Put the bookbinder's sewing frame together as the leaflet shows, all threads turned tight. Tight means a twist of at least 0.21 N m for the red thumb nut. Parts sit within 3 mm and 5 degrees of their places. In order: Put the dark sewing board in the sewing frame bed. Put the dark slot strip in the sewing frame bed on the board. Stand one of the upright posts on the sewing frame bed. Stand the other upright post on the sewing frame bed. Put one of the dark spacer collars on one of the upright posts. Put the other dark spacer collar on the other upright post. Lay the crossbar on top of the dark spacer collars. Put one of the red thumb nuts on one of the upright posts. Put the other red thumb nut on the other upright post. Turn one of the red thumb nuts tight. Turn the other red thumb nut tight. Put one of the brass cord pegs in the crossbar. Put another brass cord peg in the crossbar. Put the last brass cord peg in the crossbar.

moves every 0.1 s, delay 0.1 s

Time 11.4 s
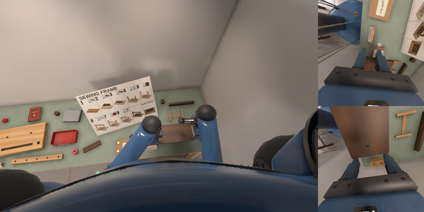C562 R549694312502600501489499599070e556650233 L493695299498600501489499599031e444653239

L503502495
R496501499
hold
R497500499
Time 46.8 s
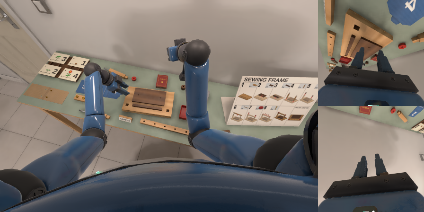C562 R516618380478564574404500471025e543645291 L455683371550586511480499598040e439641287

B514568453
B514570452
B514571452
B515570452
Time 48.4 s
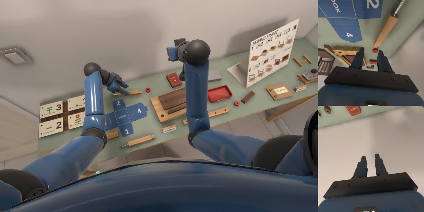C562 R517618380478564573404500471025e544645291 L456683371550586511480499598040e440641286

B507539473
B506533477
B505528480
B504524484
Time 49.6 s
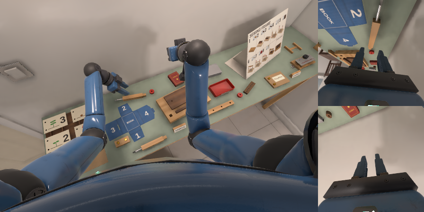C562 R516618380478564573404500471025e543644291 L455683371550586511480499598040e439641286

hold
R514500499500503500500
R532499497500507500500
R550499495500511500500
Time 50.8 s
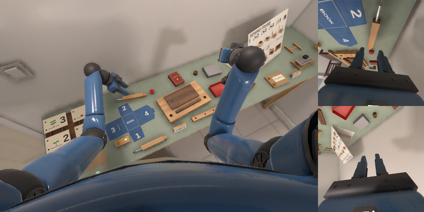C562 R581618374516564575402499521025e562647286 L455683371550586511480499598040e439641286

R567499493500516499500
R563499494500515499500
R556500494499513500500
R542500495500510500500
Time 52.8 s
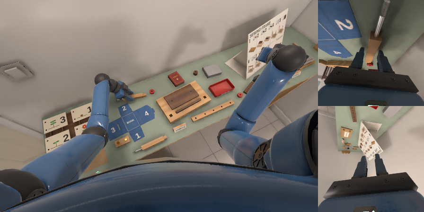C562 R616618370536564568412500547025e572644289 L459705373550586511479500598040e441640288

hold
hold
hold
L500500500500500500473
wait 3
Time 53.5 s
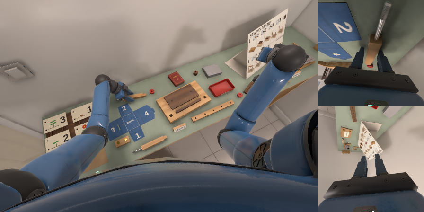C562 R616618370536564568412500547025e572644289 L459706373550586511479500598040e441640288

hold
hold
hold
hold
L501493500499499500500
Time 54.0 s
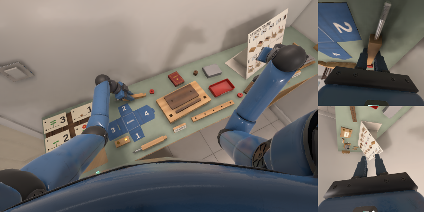C562 R616618370536564568412500547025e572644289 L459706373550586511479500598023e441640288

L502481500499498499500
L512475500497491498500
L527478499492479496500
L538482499488471493500
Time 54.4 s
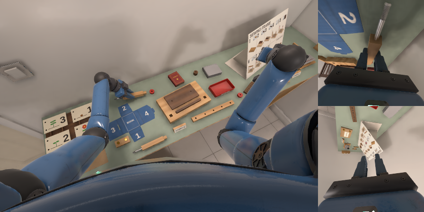C562 R616618370536564568412500547025e572644288 L463698373550585513468504595023e443642285

L541486500487468491500
L542487501486468490500
L541488500485469489500
L541488500485469488500
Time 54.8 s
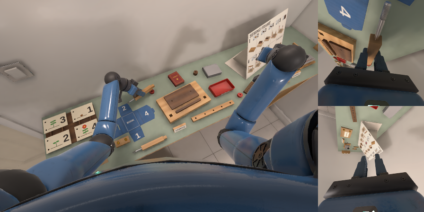C562 R616618370536564568412500547025e572644289 L481692373553582521431528566023e448644280

L541488500485470487500
L541487499485470486500
L540487499484471485500
L540488500483472484500
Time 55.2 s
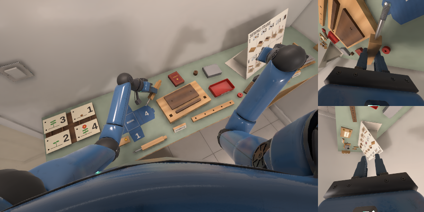C562 R616618370536564568412500547025e572644289 L500687373558577528418554521023e453645277

L539487500483472484500
L539487500482473483500
L539488499481474482500
L540488499481475482500
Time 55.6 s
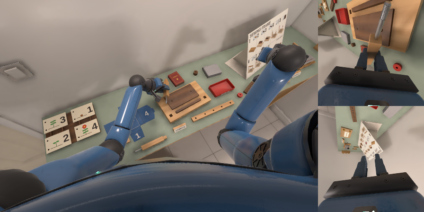C562 R616618370536564568412500547025e572644289 L517681373563570533436571472023e458645277

L539488499481476482500
L538487499480477481500
L538487499479478480500
L538487500478479480500
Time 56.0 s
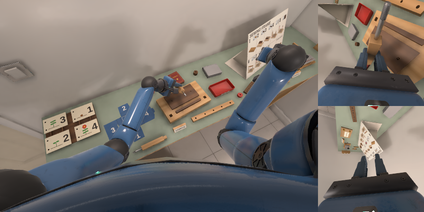C562 R616618370536564568412500547025e572644289 L535676372569562537474570433023e463644277

L538488499478480480500
L538488498477480480500
L538487499477481480500
L537488499476482480500
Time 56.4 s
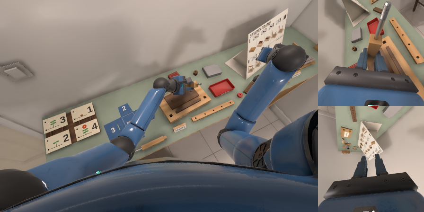C562 R616618370536564568412500547025e572644289 L552671372575553540516543411023e469641280

L537488499476483479500
L534494498477485480500
L529505498480488483500
L520514499486492488500
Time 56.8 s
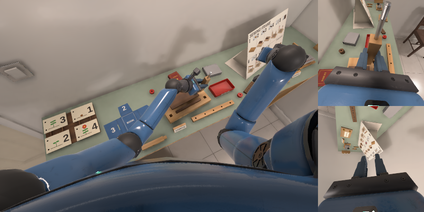C562 R616618370536564568412500547025e572644289 L568668372580544541545502411023e476638282

L508518500493496495500
L501514500
L499506499
hold
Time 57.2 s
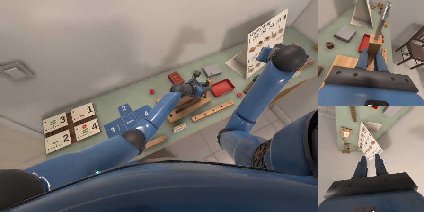C562 R616618370536564568412500547025e572644288 L571674372581542541549489414023e477636284

L500500499
hold
L500499500500500499500
hold
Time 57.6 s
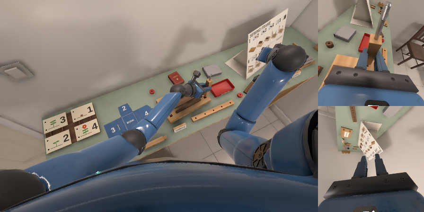C562 R616618370536564568412500547025e572644289 L571674371581542541549490414023e477637284

hold
L500506499
L500511498
L500509498
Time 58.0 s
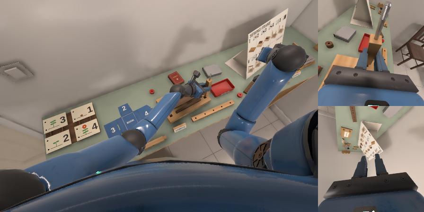C562 R616618370536564568412500547025e572644289 L571676371581542541549489414023e478636284

L500506499501501500500
L498503500
L496501501500500501500
L499500500501500503500
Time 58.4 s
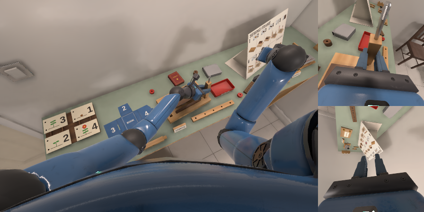C562 R616618370536564568412500547025e572644289 L571679371581542541549490413023e477636284

L503500499502499506500
L506502498502499509500
L507503498502500510500
L504505499502500507500
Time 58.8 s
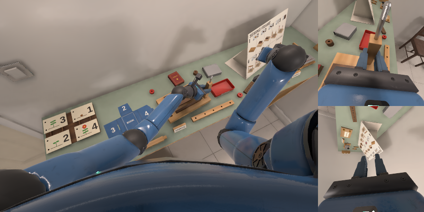C562 R616618370536564568412500547025e572644289 L573679371576549543550497414023e480635284

L501506499
L500506500500500500500
L500506500
R499499499 L500505500
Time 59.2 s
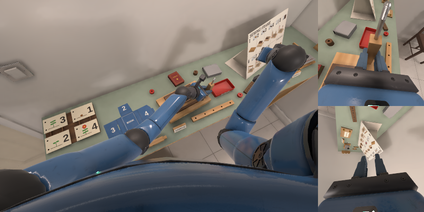C562 R616618370536564567412500547025e572644288 L574682370574551543550500413023e481634284

L500504500
L501502500
hold
hold
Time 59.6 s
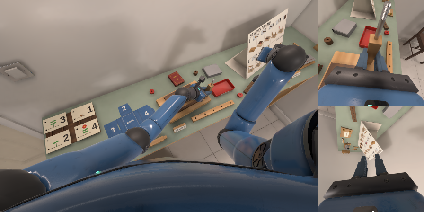C562 R616618370536564568412500547025e572644289 L574683371574551543550500413023e482634285

hold
L500500499500500500513
hold
hold
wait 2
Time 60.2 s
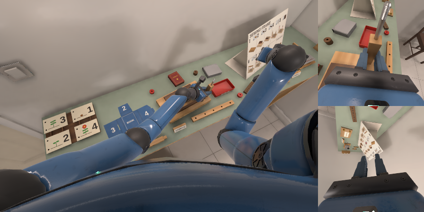C562 R616618370536564568412500547025e572644289 L574683370574551543550500413034e482634285

L500500500
L494497498
L485491492
L475489484
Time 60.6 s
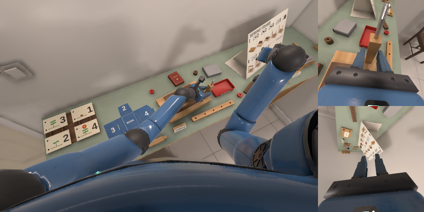C562 R615618370536564567412500547025e572644288 L571682369574551543550500413036e478637282

L466490477499500501500
L460494470498501503504
L457500463498502504500
L456505459498502505500
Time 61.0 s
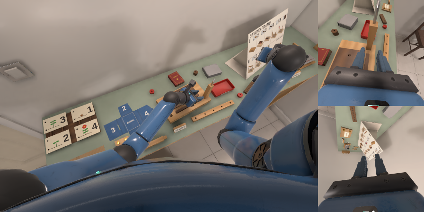C562 R616618370536564568412500547025e572644289 L554679356573555541549500413036e465647267

L456507458497501505500
L455506459497501505500
L455506458497502505500
L455506458497502506500
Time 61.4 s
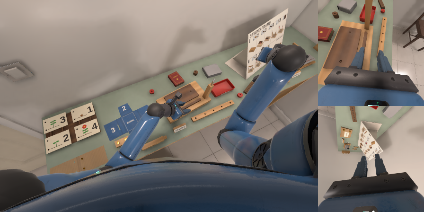C562 R616618370536564568412500547025e572644289 L534682338569562538548501412040e451652248

L455506458497502506500
L454507458497502505500
L454507458497501505500
L455506458497501506500
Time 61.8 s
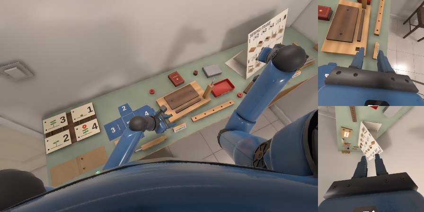C562 R616618370536564568412500547025e572644289 L514684319564569534546501411040e440652229

L455506458496502506500
L457507461497502505500
L462508465497501504500
L473511474498501503500
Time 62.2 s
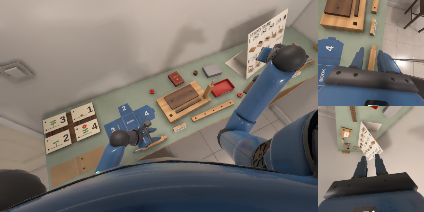C562 R616618370536564568412500547025e572644289 L495687302559575529544500410040e437646209

L487516487499501502500
L496515496
L499508500
hold
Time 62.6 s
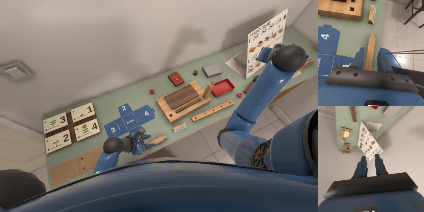C562 R616618370536564568412500547025e572644289 L492692299558576528543500410040e437645205

hold
hold
hold
L501509499
L501519499
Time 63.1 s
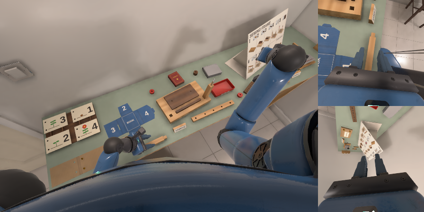C562 R616618370536564568412500547025e572644289 L492693299558576528543500410040e437645205

L501521499
L500519499
L500517499
L500513500
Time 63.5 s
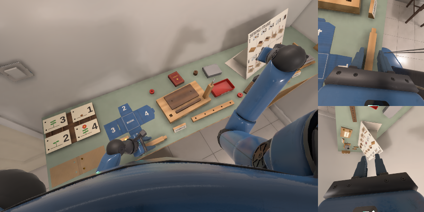C562 R616618370536564568412500547025e572644289 L492702298558577528543500410040e437645206

L500507500
hold
hold
hold
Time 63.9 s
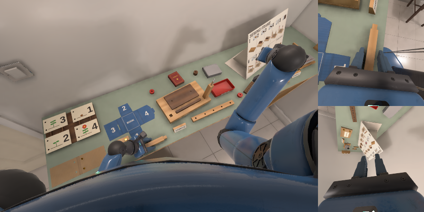C562 R616618370536564568412500547025e572644289 L492705298558577528543500410040e437645206

hold
L500500500500500500473
hold
hold
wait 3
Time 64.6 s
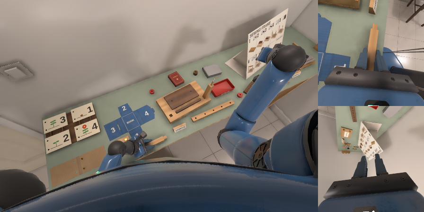C562 R616618370536564568412500547025e572644289 L492705298558577528543500410024e437645206

R502500498500501500500 L500497500
R511500490500504500500 L500486501500500501500
R522500480500507500500 L499474501
R534500468500510500500 L496463505502501503500
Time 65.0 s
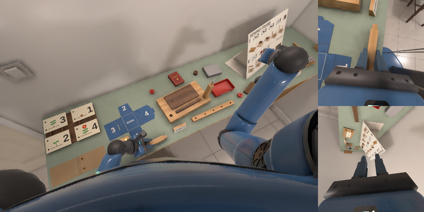C562 R621618366540564565414500552025e573645287 L492699299557577528543500410023e437645206

R543500459500513500500 L492457511503503507500
R548500455500514500500 L486459521505505514500
R548500454500515500500 L479465531507507520500
R548501454500515500500 L473474538507509525500
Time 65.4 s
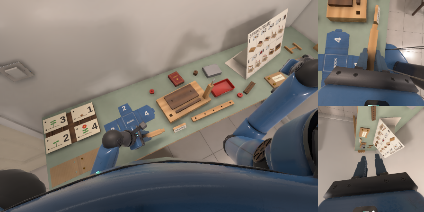C562 R640618347552564556427500568025e578646281 L486681308544585530535515408023e439648215

R547501456500515500500 L469483543507510528500
R544500459500514500500 L467489545506511530500
R539499462500513500500 L466492545505511531500
R529500471500510500500 L466492545503511531500
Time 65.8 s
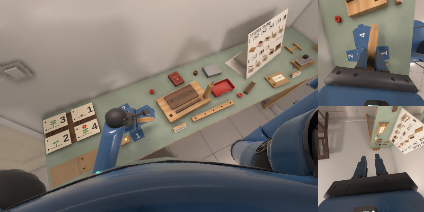C562 R660618328562564544442499582025e584645275 L471676326509594534509533406023e445653236

R519500481500506500500 L466492545501510531500
R509499491499503500500 L467491544500509531500
L467491544498509530500
L467490544496509530500
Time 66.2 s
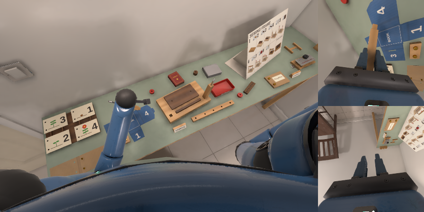C562 R665618323564565540447500585025e587644275 L457672345472589535481530407023e451652255

L467489544495508530500
R500500500 L467489543494506530500
L468489543494505529500
L471489539493504526500
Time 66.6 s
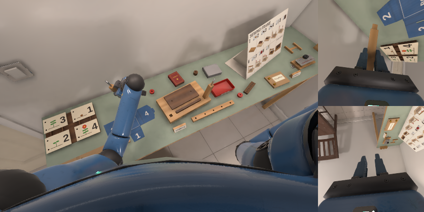C562 R665618323565565540447500585025e586644275 L442667364438572531463509407023e456647272

L476490534493503523500
L482492525494502517500
L488495517496501511500
L494497509498501506500
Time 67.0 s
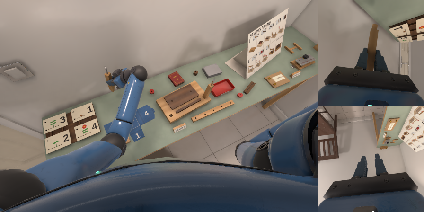C562 R665618323565565540447500585025e586644274 L434664375422557527461491408023e458642283

hold
hold
hold
hold
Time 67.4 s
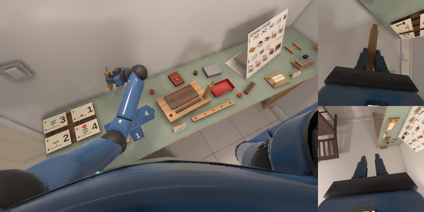C562 R665618323565565540447500585025e586644275 L434664376421555527461489409023e459642284

B500498501
B499495503
B499492505
B498489507
B498486509
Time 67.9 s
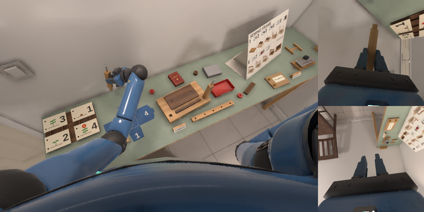C562 R665618323565565540447500585025e588644275 L434664376421555527461489409023e460642284

B497483511
B497480513
B497477515
B497474517
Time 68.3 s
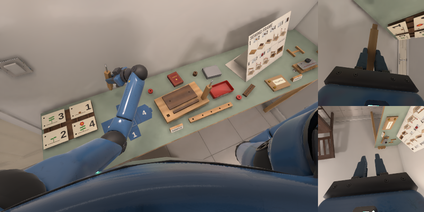C562 R665618323565565540447500585025e588644275 L434664376421555527461489409023e460642284

B496471519
B495468521
B495466522
B495464524
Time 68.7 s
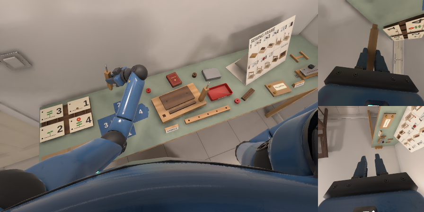C562 R665618323565565540447500585025e588644275 L434664376421555527461489409023e460642283

B495462525
B495459527
L500500500 B495457528
B494455529
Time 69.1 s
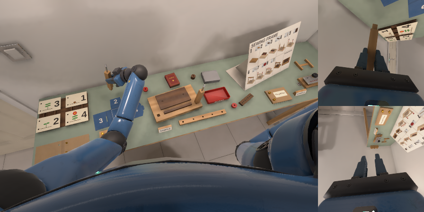C562 R665618323565565540447500585025e589644276 L434664376421555527461489409023e461642283

B494453530
B494452532
B494450533
B494449533
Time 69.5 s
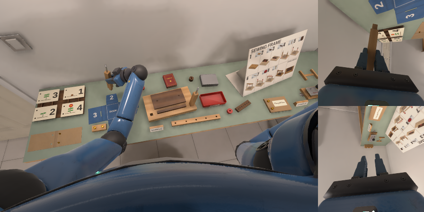C562 R665618323565565540447500585025e589644276 L433664376421555527461489409023e461642283

B494448534
B493448535
B493447535
B493446535
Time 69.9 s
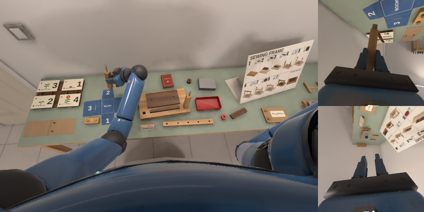C562 R665618323565565540447500585025e589644276 L433664376421555527461489409023e461642283

B493445535
B493445536
B494446535
B494446535
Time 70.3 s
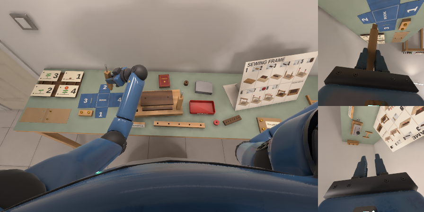C562 R665618323565565540447500585025e589644276 L433664376421555528461489409023e461642283

B493446535
B493447535
B494448534
B494449534
